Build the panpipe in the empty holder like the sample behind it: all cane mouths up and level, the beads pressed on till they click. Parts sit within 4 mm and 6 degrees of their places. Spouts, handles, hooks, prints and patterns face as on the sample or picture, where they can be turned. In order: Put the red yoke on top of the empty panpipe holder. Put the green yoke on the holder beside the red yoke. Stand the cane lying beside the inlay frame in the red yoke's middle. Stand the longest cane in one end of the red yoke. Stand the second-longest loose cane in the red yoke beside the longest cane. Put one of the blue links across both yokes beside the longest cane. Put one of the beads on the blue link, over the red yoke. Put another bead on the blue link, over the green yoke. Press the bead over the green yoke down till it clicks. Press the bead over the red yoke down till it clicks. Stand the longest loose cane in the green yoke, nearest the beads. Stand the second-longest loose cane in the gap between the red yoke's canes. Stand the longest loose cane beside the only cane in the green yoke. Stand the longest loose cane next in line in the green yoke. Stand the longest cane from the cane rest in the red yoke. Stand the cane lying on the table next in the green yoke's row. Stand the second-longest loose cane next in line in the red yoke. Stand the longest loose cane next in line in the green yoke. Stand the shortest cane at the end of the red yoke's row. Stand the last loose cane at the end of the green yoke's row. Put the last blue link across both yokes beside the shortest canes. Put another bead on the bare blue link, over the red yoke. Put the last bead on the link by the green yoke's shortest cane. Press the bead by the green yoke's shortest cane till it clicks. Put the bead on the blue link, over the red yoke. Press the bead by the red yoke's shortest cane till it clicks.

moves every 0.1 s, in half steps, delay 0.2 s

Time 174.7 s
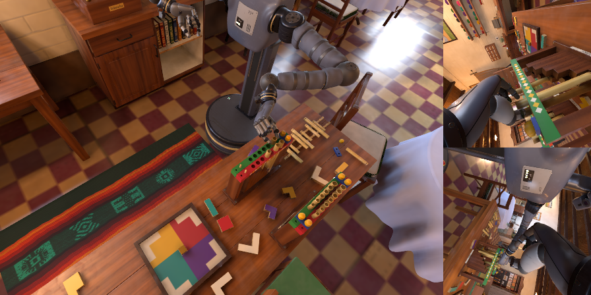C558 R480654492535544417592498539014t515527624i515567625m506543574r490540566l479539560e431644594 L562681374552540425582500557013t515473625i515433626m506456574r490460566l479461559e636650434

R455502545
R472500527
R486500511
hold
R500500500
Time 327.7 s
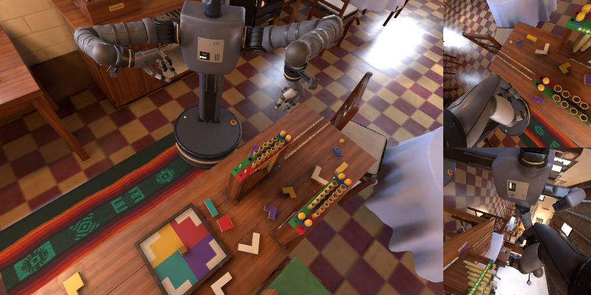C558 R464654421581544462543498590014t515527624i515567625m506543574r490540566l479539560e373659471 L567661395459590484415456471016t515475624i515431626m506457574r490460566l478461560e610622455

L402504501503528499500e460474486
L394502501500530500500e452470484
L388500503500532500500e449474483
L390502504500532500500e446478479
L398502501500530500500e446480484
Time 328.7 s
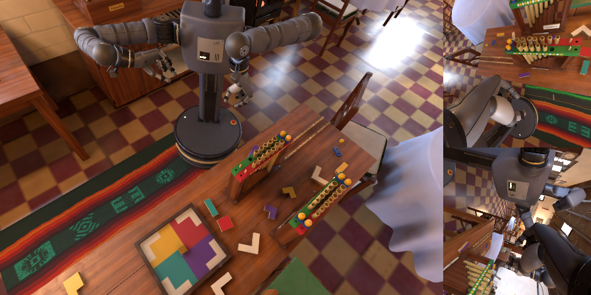C558 R464654421581544462543498590014t515527624i515567625m506543574r490540566l479539560e373659471 L521662399457590505411457512016t515475624i515431626m506457574r490460566l478461560e584615442

hold
hold
L500502496 B500500497
B500500490
B500500479
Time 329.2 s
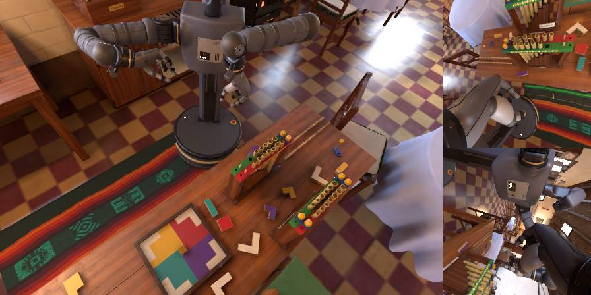C558 R464654421581544462543498590014t515527624i515567625m506543574r490540566l479539560e373659471 L519661399457590506411457514016t515475624i515431626m506457574r490460566l478461560e582615441

B500500467
R496504498 L495502497 B500500456
B500500447
R496502498 B500500439
B500500432
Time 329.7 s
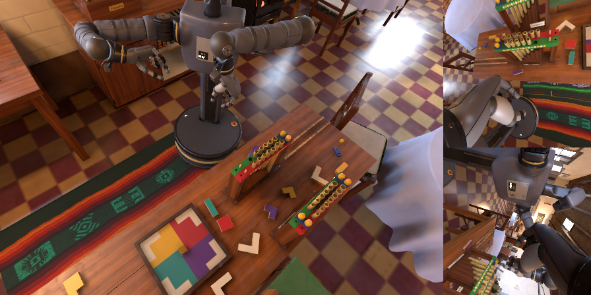C558 R456654425578544455551498586014t515527624i515567625m506543574r490540566l479539560e369659483 L507661398458590509413457522016t515475624i515431626m506457574r490460566l478461560e574615435

L497502496 B500500427
B500500423
B500500420
B500500419
R498502499 B500500420
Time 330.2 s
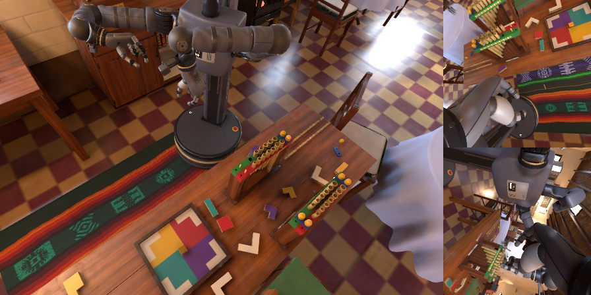C558 R432654440564544437571498571014t515527624i515567625m506543574r490540566l479539560e363659518 L475661401461590520421457543016t515475624i515431626m506457574r490460566l478461560e549615420

B500500423
B500500427
B500500433
B501500437
B501500444
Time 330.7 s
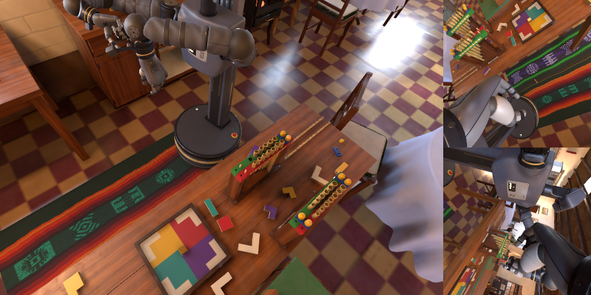C558 R411654464544544422588498548014t515527624i515567625m506543574r490540566l479539560e368659559 L442661414469590530436457564016t515475624i515431626m506457574r490460566l478461560e518615411

R495504496 L497504496 B501500456
B500500469
R501502494 B499500480
B499500491
L500502496
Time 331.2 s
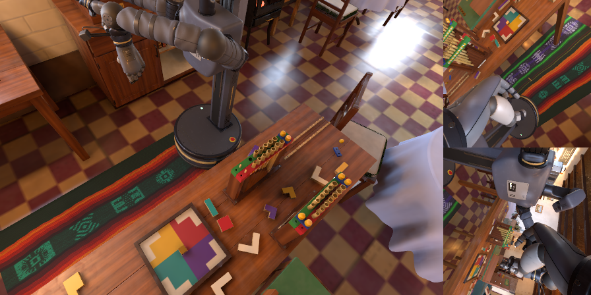C558 R402654482528544415595498531014t515527624i515567625m506543574r490540566l479539560e376659583 L423662427475590535449457575016t515475624i515431626m506457574r490460566l478461560e497615410

hold
hold
hold
L498502499
hold
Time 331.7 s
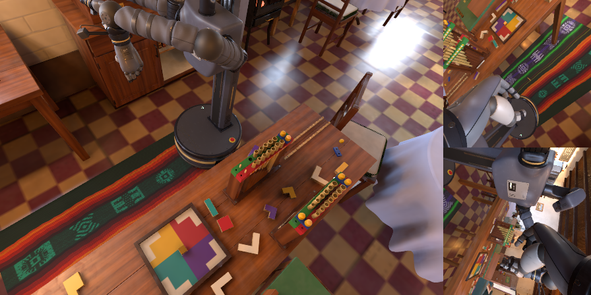C558 R402654483527544414596498529014t515527624i515567625m506543574r490540566l479539560e377659585 L422662428475590536451457575016t515475624i515431626m506457574r490460566l478461560e496615410

R497502496
hold
hold
hold
R498506499 L498506499
R498514499e505508513 L496514498e515502500
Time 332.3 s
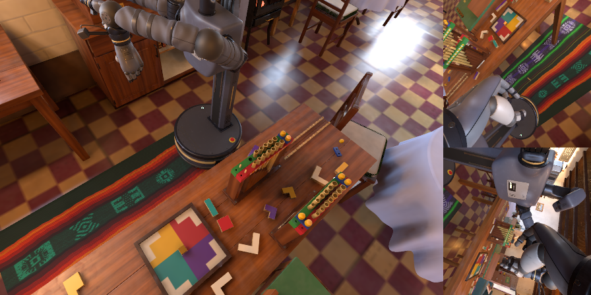C558 R402654483527544414596498529014t515527624i515567625m506543574r490540566l479539560e377659584 L422661428475590536451457575016t515475624i515431626m506457574r490460566l478461560e496615410

R497524496e505520513 L497524496e515514500
R497534496e505530513 L497534496e514524502
R496542498e505536513 L496540498e514530502
R496548498e506540516 L496548498e515534500
R496554498e506542516 L498556499e514538498
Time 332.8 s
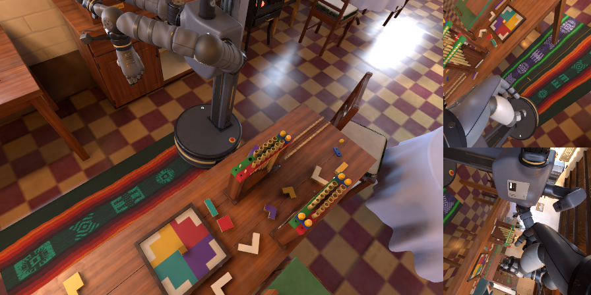C558 R402660483527544414596498529014t515527624i515567625m506543574r490540566l479539560e377663584 L422667428475590536450457575016t515475624i515431626m506457574r490460566l478461560e496619410

R499554497e506544516 L498554499e514538498
R499548497e505542513 L497548496e515536500
R498544499e505540513 L497542496e514534502
R498544499e505540513 L498544499e514534502
R496544498e506540511 L498546499e514534502
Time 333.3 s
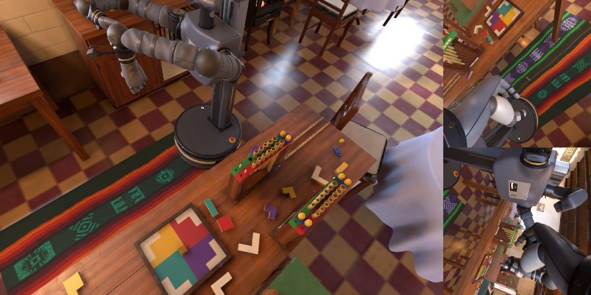C558 R402673483527544414596498529014t515527624i515567625m506543574r490540566l479539560e378675585 L422680428475590536451457575016t515475624i515431626m506457574r490460566l478461560e496631409

R496546498e504542511 L496546498e513536501
R499548497e505542513 L496546498e513536500
R499546497e505538513 L496544498e513534500
R496542498e506536511 L499542497e514532502
R496542498e506540511 L499544497e514534502
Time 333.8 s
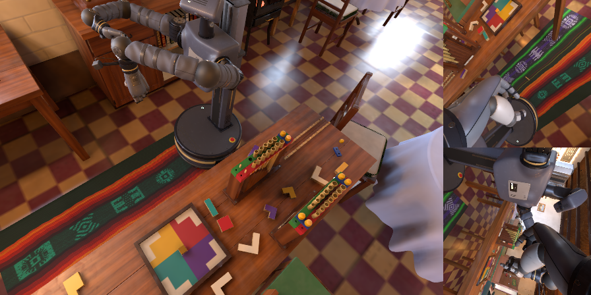C558 R402685483527544414596498529014t515527624i515567625m506543574r490540566l479539560e378687585 L422692428475590536451457575016t515475624i515431626m506457574r490460566l478461560e496642409

R498546499e504542511 L498546499e513536501
R499544497e504540511 L496544498e513534501
R498544499e506538511 L496544498e513534501
R498544499e506538511 L498544499e513534501
R498544499e504538511 L498544499e513534501
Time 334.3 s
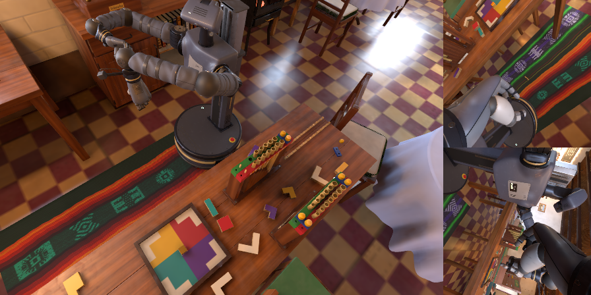C558 R402696483527544414596498529014t515527624i515567625m506543574r490540566l479539560e378698585 L422703428475590536451457575016t515475624i515431626m506457574r490460566l478461560e496654409

R497546496e504538511 L497544496e513534501
R497546496e504540511 L497546496e513534501
R498544499e504540511 L498544499e513534501
R498542499e504538511 L498542499e513534501
R498544499e504538511 L498544499e513534501
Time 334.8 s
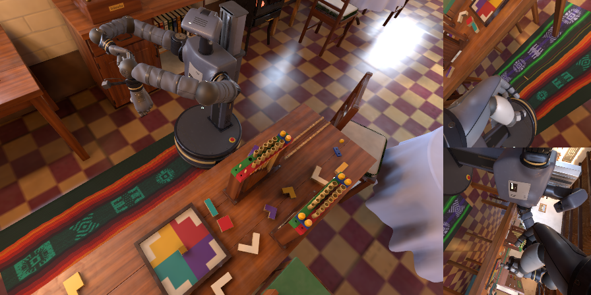C558 R402707483527544414596498529014t515527624i515567625m506543574r490540566l479539560e378709585 L422714428475590536451457575016t515475624i515431626m506457574r490460566l478461560e496665409

R499542497e504538511 L496542498e512532503
R498534499e503534508 L498536499e514530504
R498524499e503526508 L498524499e513522506
R498514499e503514508 L498514499e512510503
hold
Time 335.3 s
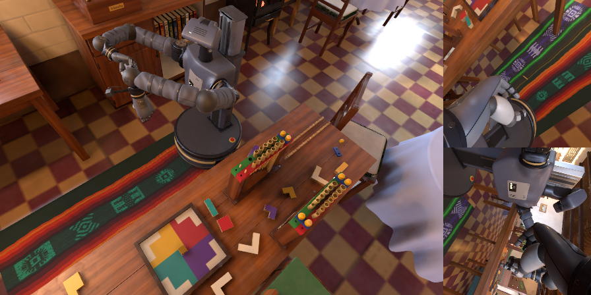C558 R402717483527544414596498529014t515527624i515567625m506543574r490540566l479539560e378720585 L422724428475590536450457575016t515475624i515431626m506457574r490460566l478461560e496676409

hold
hold
R496508498 L499510497
R496516498e504508511 L499516497e513504501
R499526497e504520511 L496526498e512516503
R499534497e505530509 L496534498e512526503
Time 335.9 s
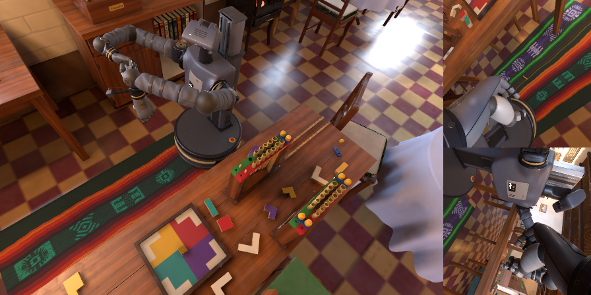C558 R402718483527544414596498529014t515527624i515567625m506543574r490540566l479539560e378722585 L422725428475590536451457575016t515475624i515431626m506457574r490460566l478461560e496678409

R498542499e504536511 L498542499e513532501
R498550499e504542511 L498550499e513536500
R498558499e503544512 L498558499e512538499
R496552498e504542511 L496552498e512538499
R496546498e505540509 L497544496e511536501
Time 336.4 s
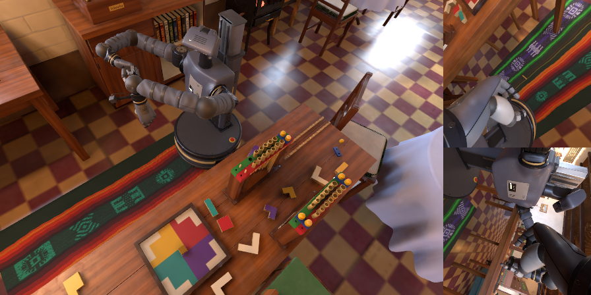C558 R402727483527544414596498529014t515527624i515567625m506543574r490540566l479539560e378731585 L422734428475590536451457575016t515475624i515431626m506457574r490460566l478461560e496687409

R499542497e503538508 L499542497e513534501
R499546497e505538509 L498546499e513534501
R498546499e504540511 L498546499e511534501
R498544499e504538511 L498544499e511534501
R498542499e505536509 L498542499e512532503
